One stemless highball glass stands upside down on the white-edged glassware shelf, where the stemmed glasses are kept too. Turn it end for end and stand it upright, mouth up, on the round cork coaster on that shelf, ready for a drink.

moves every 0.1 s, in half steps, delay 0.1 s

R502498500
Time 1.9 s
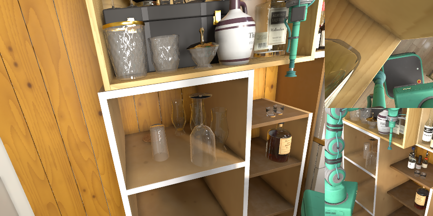C518 R601535403500600500584500446040e607455307

R491504495502492500500
R474514488504480501500
R454526477506464501500
R435538470510450500500
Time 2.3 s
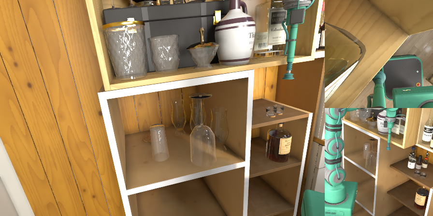C518 R597538402500600502590501455040e607455305

R420550466514438502500
R411556461515430504500
R407562460517426505500
R405564462519426505500
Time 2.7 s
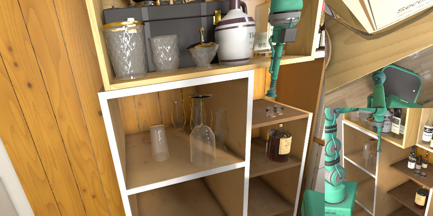C518 R579549394496599511600503502040e609455296

R405566464521426505500
R406566466523426506500
R404566470525426506500
R403564475528428508500
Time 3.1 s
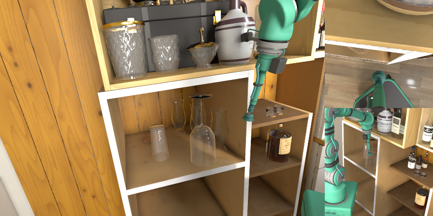C518 R561562387487597521587501550040e613456290

R402562481531430507500
R401558487535432507500
R408552494537440504500
R423542502535450505500
